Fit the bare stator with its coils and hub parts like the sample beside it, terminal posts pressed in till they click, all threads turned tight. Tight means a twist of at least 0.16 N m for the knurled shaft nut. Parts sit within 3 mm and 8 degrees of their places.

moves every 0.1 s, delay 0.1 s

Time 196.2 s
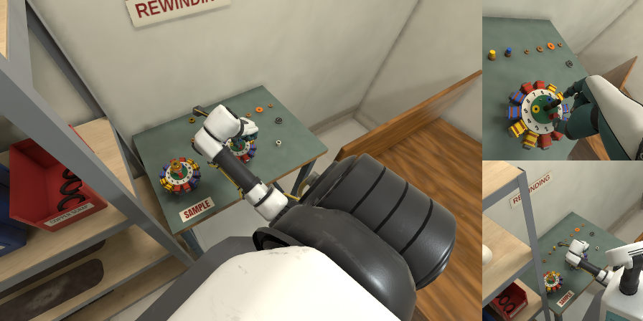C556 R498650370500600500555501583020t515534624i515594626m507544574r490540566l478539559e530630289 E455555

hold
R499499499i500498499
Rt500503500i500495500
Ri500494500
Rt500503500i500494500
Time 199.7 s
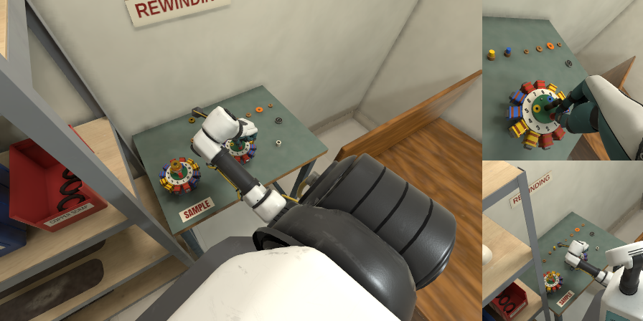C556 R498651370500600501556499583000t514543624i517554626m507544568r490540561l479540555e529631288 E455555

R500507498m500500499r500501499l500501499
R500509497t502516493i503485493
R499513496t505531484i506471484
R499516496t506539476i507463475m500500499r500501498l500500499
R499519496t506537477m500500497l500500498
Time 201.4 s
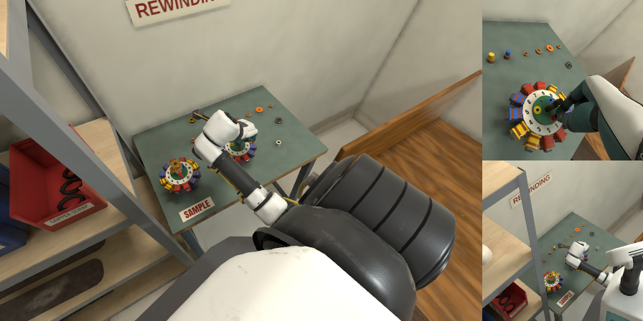C556 R498652371500600504556497583000t511545623i517552625m507545563r490543556l478542551e530631287 E455555

R498497500495500499500t509534480i507466479
R500496500t508523487i505475486m500500502r500500501l501499501
R501496500t505501497i500496496m500499503r501497504l501498505
Rt504485501i498511500m500499510r500498508l501498507
R500496499t504484501i498514501m500499509
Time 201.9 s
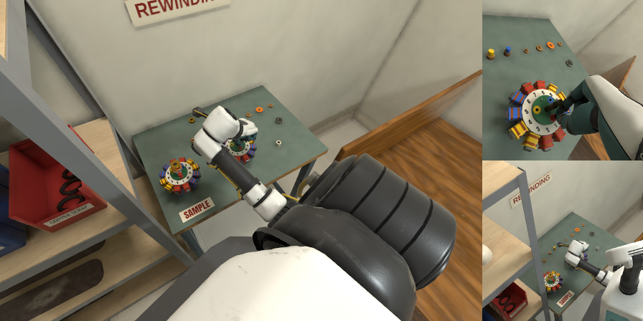C556 R498651370500600500556500583000t513542623i517553624m507544567r490540561l479540556e529630289 E455555

Rr500500505l500499504
hold
Rm500500501r500500502
hold
hold
R500503499
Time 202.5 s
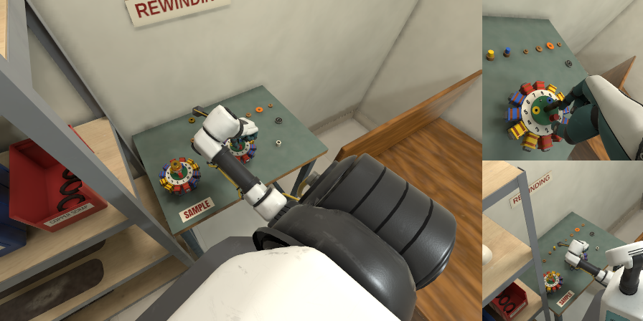C556 R498651370500600500556500583012t515528624i515565625m507544574r490540566l478539560e529630289 E455555

R500506499
R500507499
R500506499500499501500t500505500i501495500
hold
R499501499500500500500i501494500
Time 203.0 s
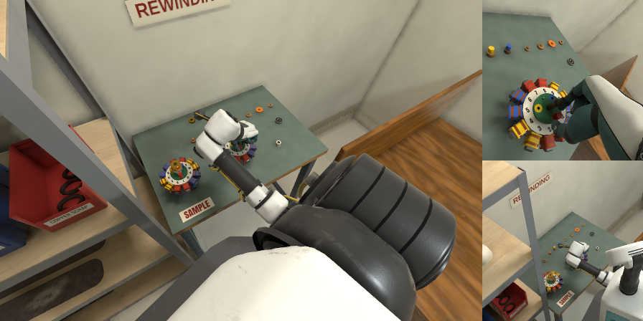C556 R499655370500600499555501583007t515531624i516562626m507544574r490540566l478539560e531631288 E455555

Rt500504500i501495500
Ri500495500
Rt499504500i500495500
Rt500502499i500496498
Rt501509497i502490496m500500498r500500498l501501498
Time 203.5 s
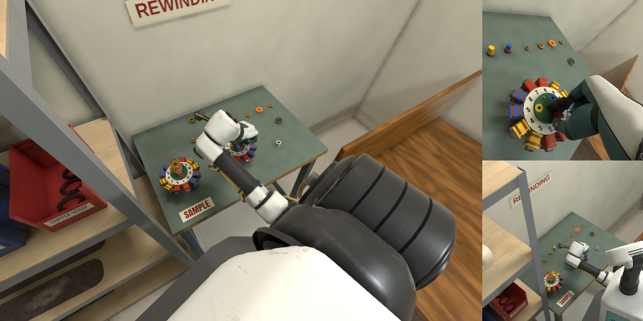C556 R499655370500600500556500583002t515534625i516558626m507544574r490540566l478539560e530631288 E455555

Rt502515494i503484493m500500497r500500497
Rt502516494i503484493l501501497
R499496499i503484494m500500497r500500497
R500495499m500500497r500500497l500500498
Rt502515495m500500497l500500498
R499495500m500500497r500500497l500500498
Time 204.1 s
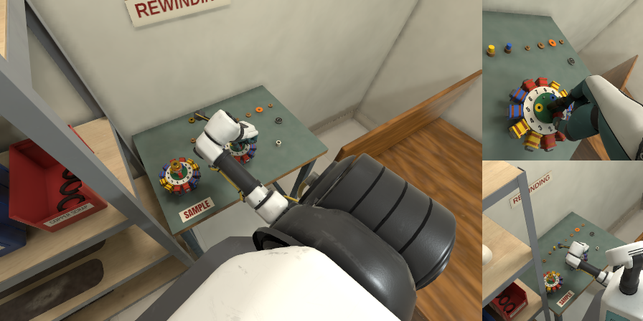C556 R499655370500600499556501583000t515535624i518556625m507544569r490540562l479540556e530631288 E455555

hold
Rm500500497r500501497l500501498
R499496499t501512496i501488495r500500498
R499498499t500504499i500496499m500500501r500500501l501500500
R499499499t500499500i500501500l500499501
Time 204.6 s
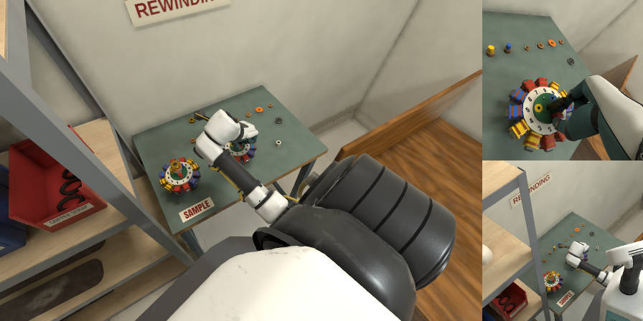C556 R499655370500600500556500583001t515534624i518556625m507544565r490540558l478541553e530631288 E455555

R499499499t500497500i500503500
Rt500495500i500505500
R500498499t500494500i498508500m500500503r500500502l500500502
R500496499t500497500m500499505r500499503l500500503
R500490499i498504500m500499505
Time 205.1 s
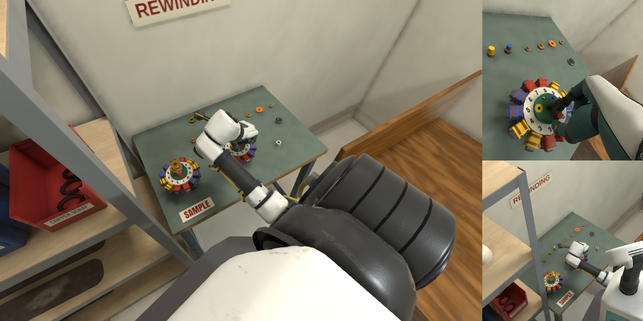C556 R499654370500600500556500583011t515528624i516565626m507544570r490540562l478540556e530631288 E455555

R500483500500499500500m500500502r500500502
R504476504500495500500m499500502r500500502l501500502
R508473511500490500500r500500502
R513474520500480500500r500500502
R514477528500471500500l500500501
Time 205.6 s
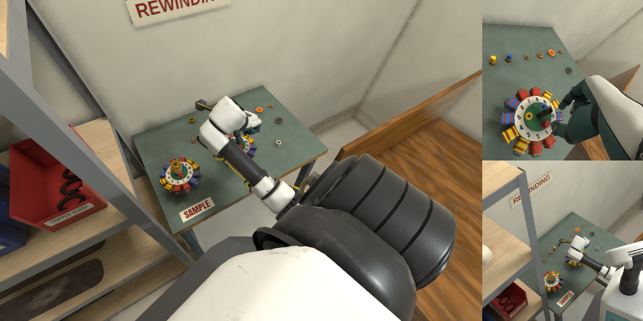C556 R502643376500600500542500591011t515528624i515566626m506543573r490540565l479540558e540627297 E455555

R509483530500466500500l500499501
R501490528500466500500
R492497526500467501500
R484503525501467501500
R477512523501467501500
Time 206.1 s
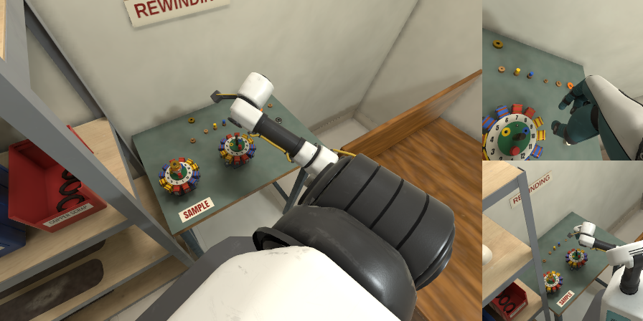C556 R501640390500600499482501598011t515528624i515566626m506543574r490540566l478539559e561611310 E455555

R474519520500470501500
R476523514500477501500
R482523508501485501500
R490516502
R496506500501498500500
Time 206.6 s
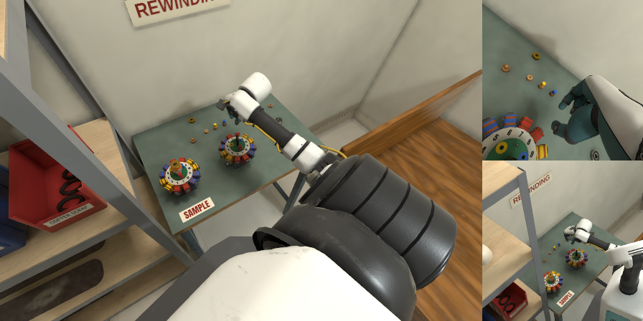C556 R492650397500600499448500586011t515528624i515566626m506543574r490540566l478539559e551614312 E455555

hold
hold
hold
B499498503
B496493508
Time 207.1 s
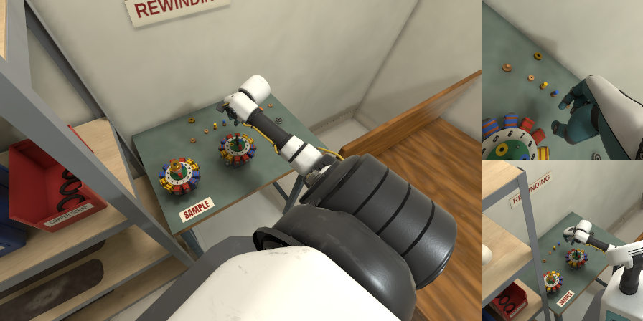C556 R492650397500600500448500586011t515528624i515566626m506543574r490540566l478539559e551615312 E455555

B494488513
B492483518
B489479523
B487475528
B486471532
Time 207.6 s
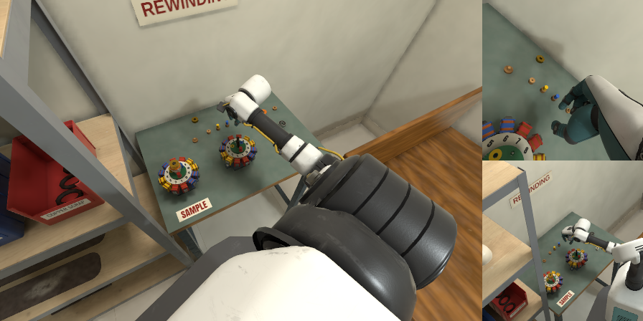C556 R492651398500600500448500586011t515528624i515566626m506543574r490540566l478539559e551615312 E455555

B484469535
B483467538
B482464540
B482462541
B482462542
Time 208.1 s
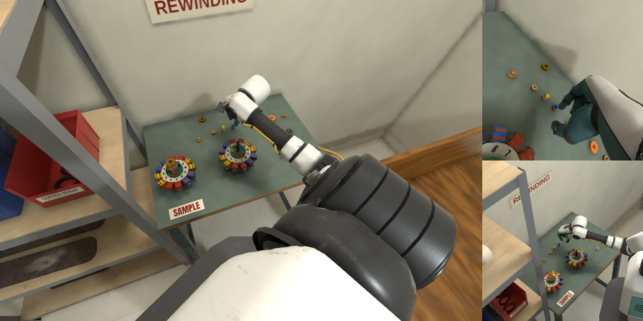C556 R492650398500600500448500586011t515528624i515566626m506543574r490540566l478539559e550615311 E455555

B482463542
B482463541
B483465539
B484467537
B484469534
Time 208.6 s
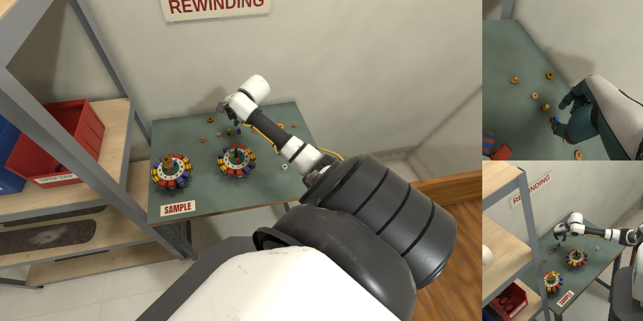C556 R491650397500600500448500586011t515528624i515566626m506543574r490540566l478539559e549615310 E455555

B486473531
B488477527
B490480522
B492484517
B495490512
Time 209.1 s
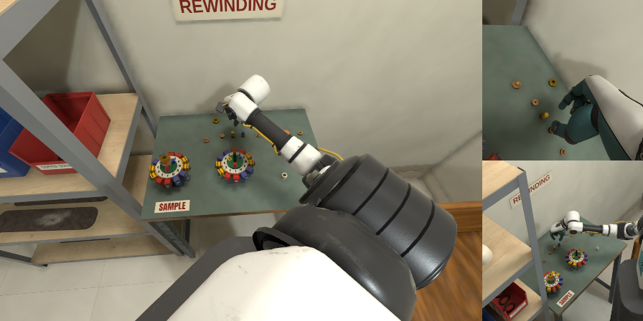C556 R491650397500600500448500586011t515528624i515566626m506543574r490540566l478539559e550615311 E455555

B497494507
hold
hold
hold
hold
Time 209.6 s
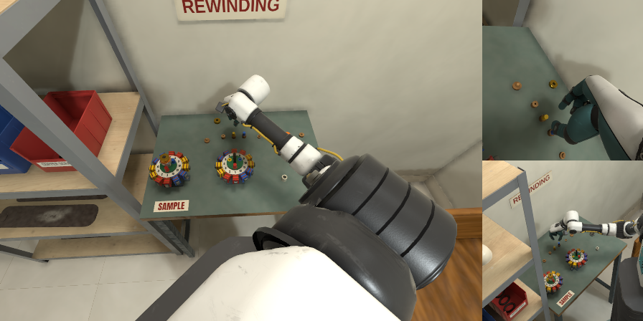C556 R491650397500600500448500586011t515528624i515566626m506543574r490540566l478539559e550615312 E455555

hold
R500499503500494500500
R499500506500487500500
R499504509500481500500
R499510510500478500500
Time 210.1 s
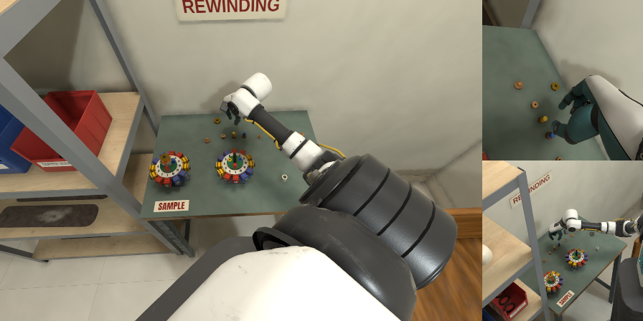C556 R492652400500600500435500576011t515528624i515566626m506543574r490540566l478539559e551612315 E455555

R499518510500478500500
R499525509500481500500
R499528505501487500500
R499526502501493500500
R500515500501497500500
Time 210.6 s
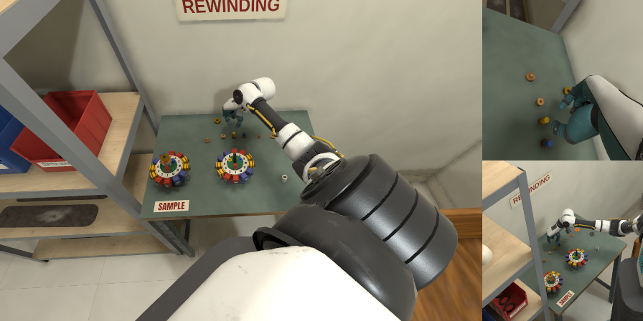C556 R491664404500600500416500555011t515528624i515566626m506543574r490540566l478539559e545611319 E455555

R500504499
hold
hold
hold
R500506499
R499514499
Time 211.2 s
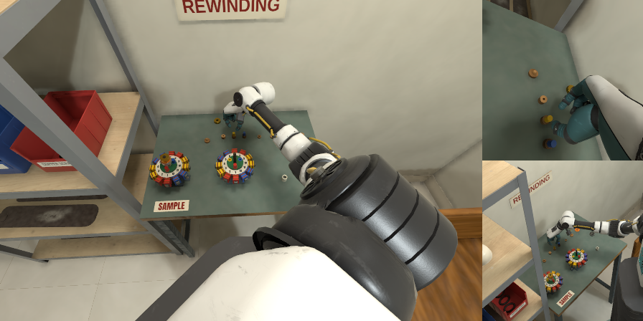C556 R491667404500600500416500553011t515528624i515566626m506543574r490540566l478539559e542612319 E455555

R499517498
R499514498i500498499
R500509499500500500500t500504499i500494498
R500504499t500504500i500495500
Ri500498501
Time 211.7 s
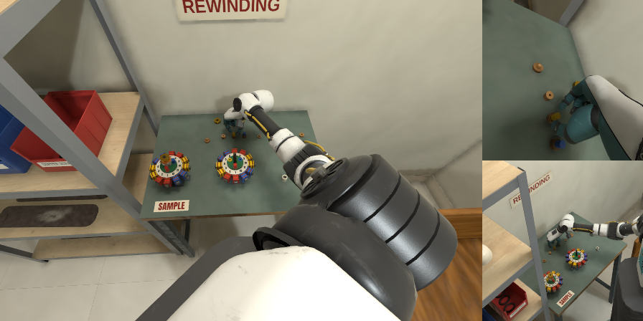C556 R491675404500600500416500554008t515530624i516562624m506543574r490540566l478539559e539613318 E455555

R499499498t500502501i500498501
R500499498t500503500i501495500
R500499499t500503500i501494500
Rt500504500i501494500
Rt500502500i500497499
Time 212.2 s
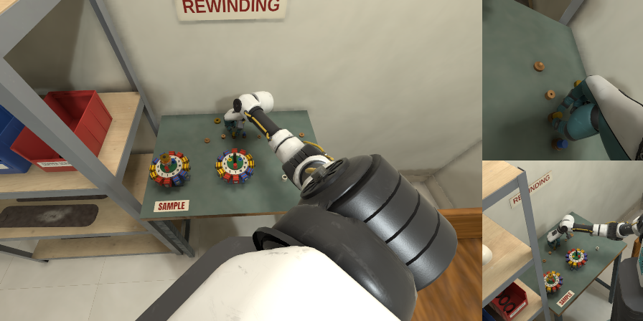C556 R491675404500600500415500553002t515533624i516558626m506543574r490540566l478539559e538613318 E455555

R500496498t501507498i501493497m500500499r500501499l500500499
R500493498t501513496i501488495m501500497r500500497l501500497
R500487499t501514495i502487495
R499479497500499500500t501515495i502486495m500500497r500500497l501501497
R499463489500492500500m500500497r500500497l501501497
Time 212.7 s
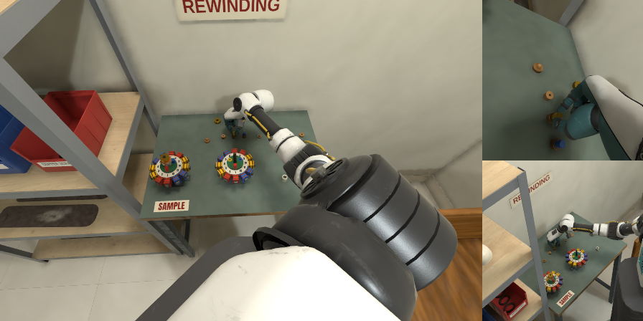C556 R491673404500600500415500553000t515535624i516556625m507543571r490540563l479539557e540613318 E455555

R499450478500484500500m500500497
R498452467500475500500m500500497r500500497l500500498
R498462459499468500500m500500497l500500498
R497473456499465500500m500500497r500501497l500500498
R497480456499464500500
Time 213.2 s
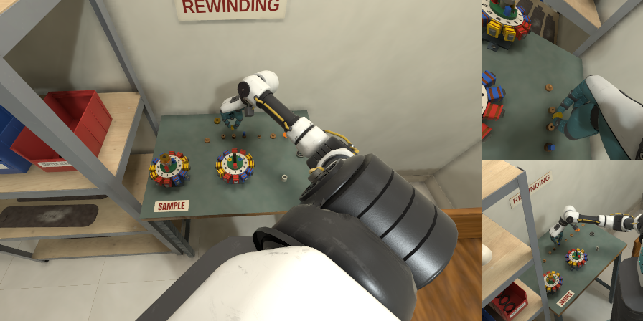C556 R490653392500600500403500523000t515535624i516556625m506544567r490540559l479540554e554607320 E455555

R497487455499464500500m500500497l500501499
R497492456499464500500m500501498r499501499l500501499
R497496455499464500500
R496500456499465500500
R497505463499471500500m500501499r500501499l500501499
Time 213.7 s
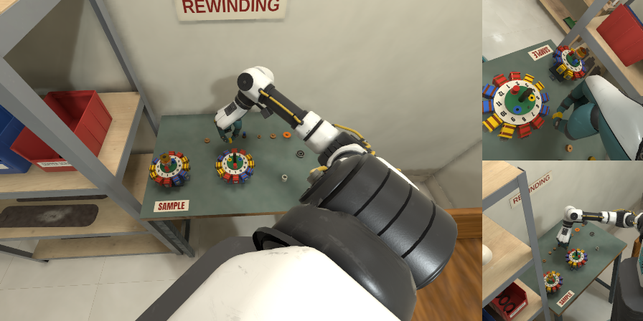C556 R489647367500600500411501454000t515535624i516556625m507545564r490541557l479541552e557606319 E455555

R498507474499479500500
R499505485499488500500
R499501494500495500500
hold
hold
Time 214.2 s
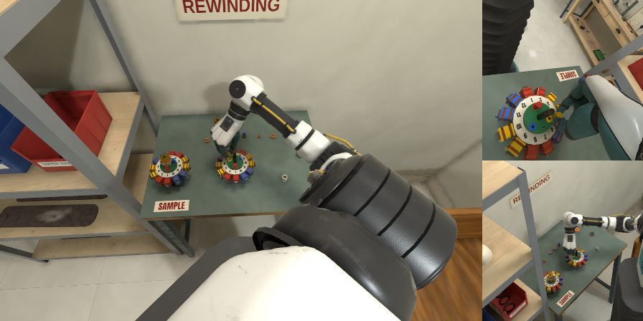C556 R488649358500600500427500432001t515535624i516556625m507545563r490542556l478542551e554609317 E455555

R500500500497500502500
R501502500495500503500
R501503500496501502500
R500503499
R499503499
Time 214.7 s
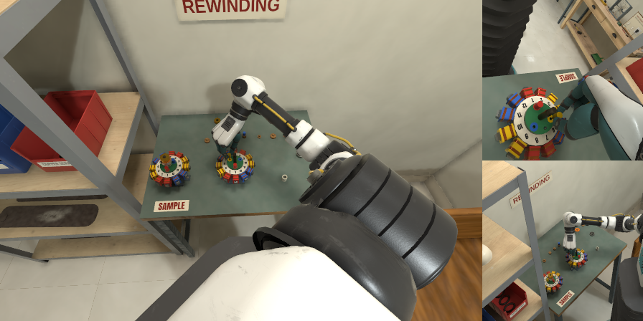C556 R488651358497600495426495433001t515535624i516556625m507545563r490542556l478542551e554609317 E455555

R499503499
hold
hold
hold
R499501499
